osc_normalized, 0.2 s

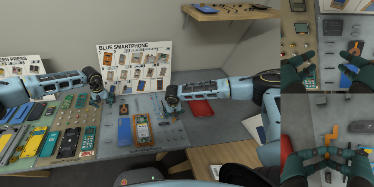R 432 -263 8, 4 -28 -96, 4 96 -28, 0, tips 19 -6 109, 19 7 109, -19 6 109, -19 -6 109. L 512 154 75, 0 0 -100, -1 -100 0, 54, tips 19 35 118, 19 -35 118, -19 -35 118, -19 35 118. Base. Head -8 50. Camera 131 -11 601, 63 -8 -77, -13 -99 0

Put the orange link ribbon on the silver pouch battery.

[-0.058, 0.154, 0.078, 0.060, -0.013, 0.000, 1.00, 0.000, 0.000, 0.000, 0.000, 0.000, 0.000, 0.000, 0.000, 0.000, 0.000, 0.000, 0.000, 0.000, 0.000, 0.000, 0.000, 0.000, 0.000, 0.04, 0.000, 0.000, 0.000, 0.000, 0.000, 0.000, 0.000, 0.000, 0.000, 0.000, 0.000, 0.000, 0.000, 0.000, 0.000, 0.000, 0.000]
